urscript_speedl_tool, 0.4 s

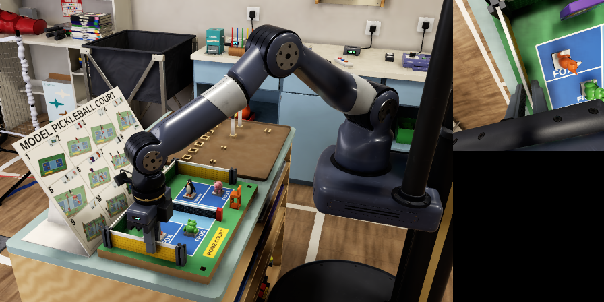R -153 598 744, 0 100 0, 33 0 95, 13. Base. Camera 656, 1 44 90, 100 -1 0

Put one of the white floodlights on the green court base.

speedl(in_tool([0.002, 0.029, -0.116, 0.00, 0.00, 0.00]), a=5)
rq_move(225)
set_base([0.000, 0.000, 0.000])
